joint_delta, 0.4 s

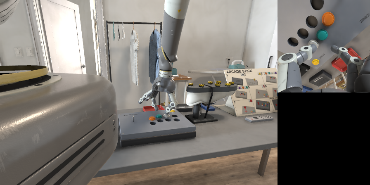R joints 24 60 29 84 -43 49 -71, 692 -27 94, 3 8 -100, 30 95 9, 38, tips 0 -32 174, 30 123 158, 0 30 178, -30 123 158. Torso joints 852. Base. Camera 10 -178 377, 89 37 -27, 38 -93 -2

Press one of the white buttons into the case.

R491486494506498509506501t500498502i500500500m500500500r500500500 T499 B500500500
